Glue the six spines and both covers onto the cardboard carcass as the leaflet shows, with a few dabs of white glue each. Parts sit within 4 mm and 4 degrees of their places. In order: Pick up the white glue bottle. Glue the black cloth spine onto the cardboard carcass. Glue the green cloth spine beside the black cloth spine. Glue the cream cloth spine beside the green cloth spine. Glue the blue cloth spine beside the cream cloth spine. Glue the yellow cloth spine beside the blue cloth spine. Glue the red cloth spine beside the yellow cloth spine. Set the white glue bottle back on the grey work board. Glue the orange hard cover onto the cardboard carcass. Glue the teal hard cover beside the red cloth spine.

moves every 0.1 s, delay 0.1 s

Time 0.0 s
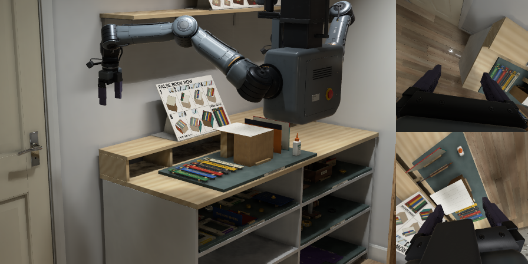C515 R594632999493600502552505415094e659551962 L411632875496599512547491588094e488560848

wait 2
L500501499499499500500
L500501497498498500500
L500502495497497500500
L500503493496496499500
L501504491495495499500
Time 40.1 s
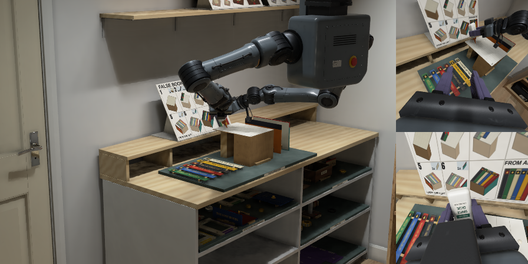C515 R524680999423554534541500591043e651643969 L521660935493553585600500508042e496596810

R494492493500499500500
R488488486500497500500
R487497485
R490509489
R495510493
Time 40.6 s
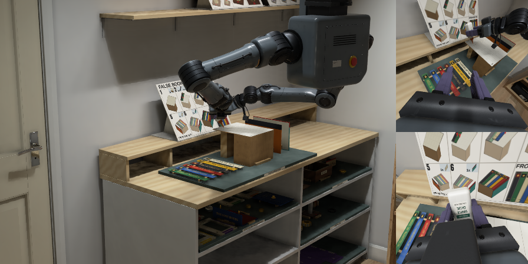C515 R519678999422554532538500592043e648643968 L521660935493553585600500508042e496596810

R501502496
R514492489499500499500
R526489478499500498500
R527500476e531509495
R522511480
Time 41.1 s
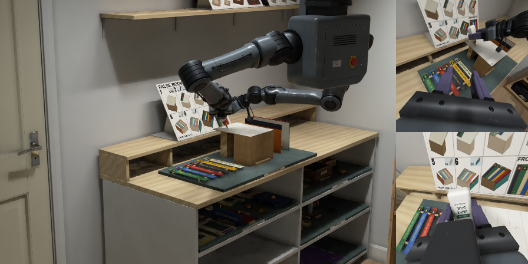C515 R526677999423555532538500592043e653646965 L521660935494553585600500508042e496596810

R512509489
R504502498
R506492508500501499500
R512487515500503499500
R513497515
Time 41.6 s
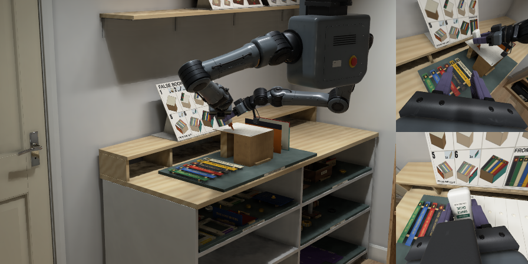C515 R532678999424556533540500592043e661648964 L521660935493553585600500508042e496596810

R510511511
R505510505
R502502503
R506492508500502500500
R512487514500503500500
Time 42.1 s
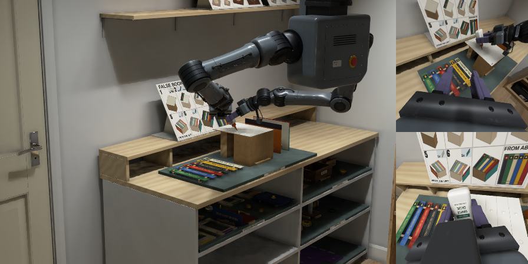C515 R536680999425556534541500591043e664648965 L521660935493553585600500508042e496596810

R513498515
R510510511
R505509505
R503502503500501501500
R506492509500502500500
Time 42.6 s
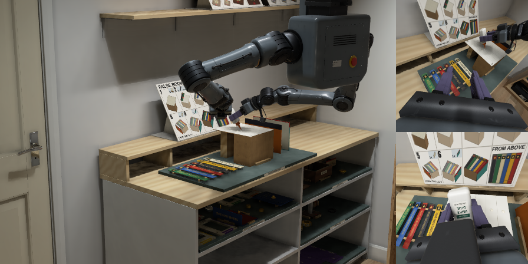C515 R542680999425556536543500590043e667647966 L521660935493553585600500508042e496596810

R512488514500503500500
R512497515
R510510511
R505510506
R503502503
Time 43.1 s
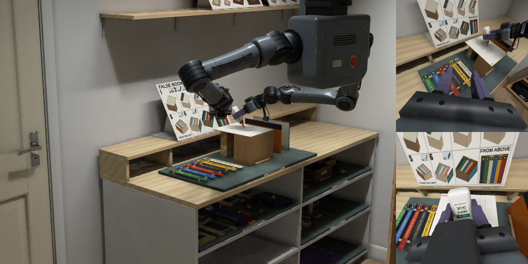C515 R547680999426556538546500589043e671646967 L521660935493553585600500508042e496596810

R506492508500502500500
R512487514500503500500
R513497514
R510510511
R505510506
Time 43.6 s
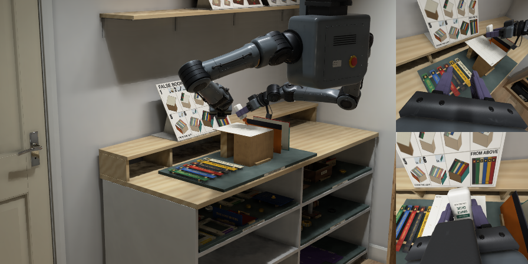C515 R552679999427556540548500588043e673645969 L521660935494553585600500508042e496596810

R503502504
R506492508500502500500
R511487513500503500500
R512498514
R510511512
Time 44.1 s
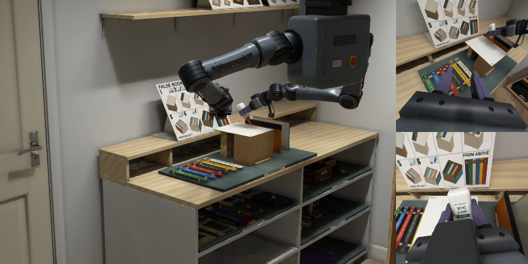C515 R556677999428556542550500586043e675644970 L521660935494553585600500508042e496596810

R506510506
hold
hold
hold
R513493488499500499500e517499499
R526488476499500498500e532498495
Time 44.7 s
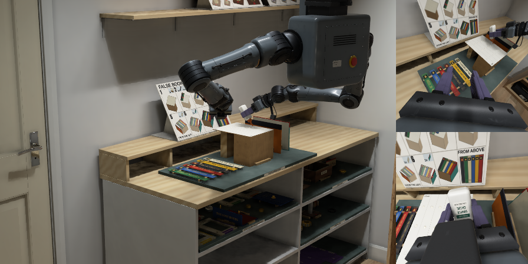C515 R558680999428556542550500586043e679644970 L521660935493553585600500508042e496596810

R529499475499500498500
R522510480
R512509489
R503502496
R493492493500499500500
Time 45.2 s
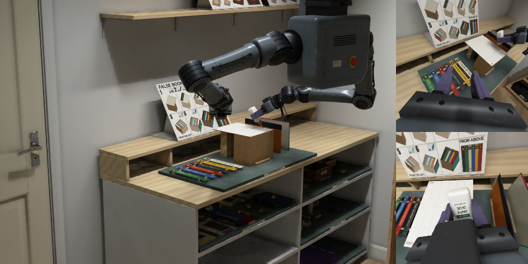C515 R570681999430558541551500586043e690644965 L521660935494553585600500508042e496596810

R487487486500497500500
R487498485
R490510489
R495510494
R498502497
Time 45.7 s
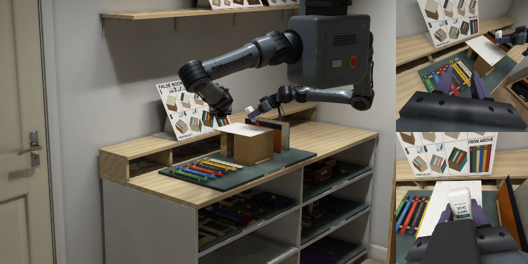C515 R565680999429558539548500587043e688645964 L521660935493553585600500508042e496596810

R494492492500498500500
R488487486500497500500
R487497486
R490510489
R495510493
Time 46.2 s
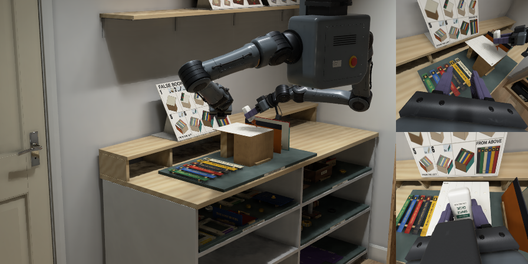C515 R560678999428558537546500589043e685646964 L521660935493553585600500508042e496596810

R497502497
R493492493500498500500
R488487487500497500500
R488498486500498500500
R490510488
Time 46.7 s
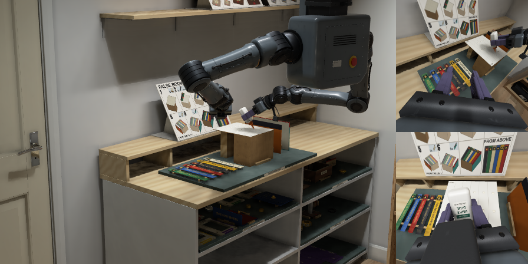C515 R556678999427558536544500590043e682648963 L521660935493553585600500508042e496596810

R495510493
R498502497
R494492493500498500500
R488487486500497500500
R487498486
